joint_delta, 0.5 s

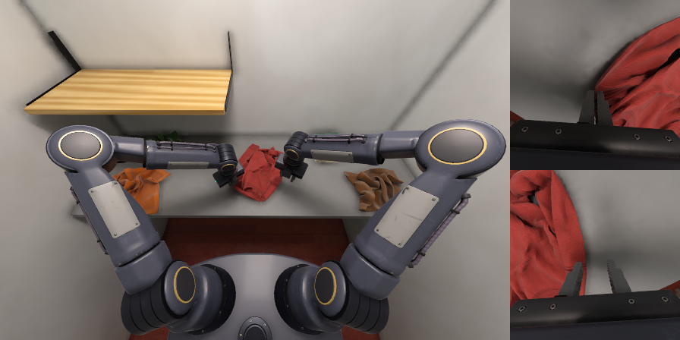R joints 14 35 38 108 -58 55 85, 467 -136 883, 19 -2 -98, -47 -88 -7, 37. L joints 17 45 48 112 -74 62 108, 455 103 854, 22 5 -97, 57 -82 9, 2. Torso joints 461. Base. Head 0 52. Camera 48 0 1468, 61 0 -79, 0 -100 0

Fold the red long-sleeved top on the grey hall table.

R457531490472496520525497 L499500500499500501500498 B500500500 E501499
